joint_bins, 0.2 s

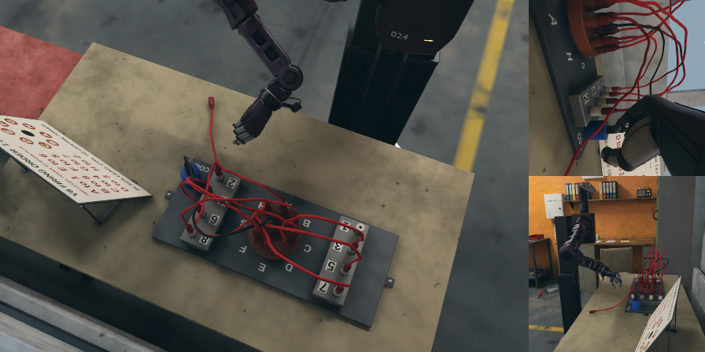R joints -29 65 -33 128 138 81 -112, 286 -364 116, 20 -67 -71, 97 2 25, 13, tips 13 22 104, 13 58 106, 5 36 62, -8 33 56, -18 33 50. Torso joints 791. Base. Camera 854 -160 1178, -40 -10 -91, -22 98 -1

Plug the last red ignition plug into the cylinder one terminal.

108 104 172 124 145 127 116 40 128 128 128 128 128 128 128 128 128 128 128 128 128 128 128 129 128 128 128
